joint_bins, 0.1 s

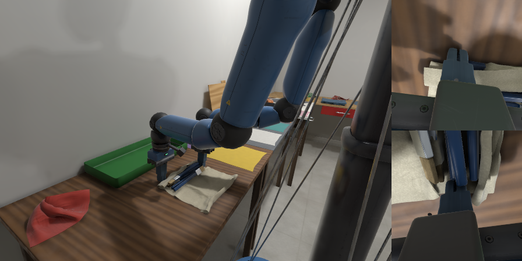R joints -20 0 86 -1 -86 -71, 411 -100 14, 1 -1 -100, 100 1 1, 2. L joints -16 10 75 0 -85 12, 474 102 21, 0 0 -100, -7 -100 0, 2. Torso joints 776. Base. Camera -2 626 456, 50 -80 -32, -84 -54 4

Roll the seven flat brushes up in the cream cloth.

128 128 128 128 128 128 16 128 129 126 128 128 128 16 128 128 128 128
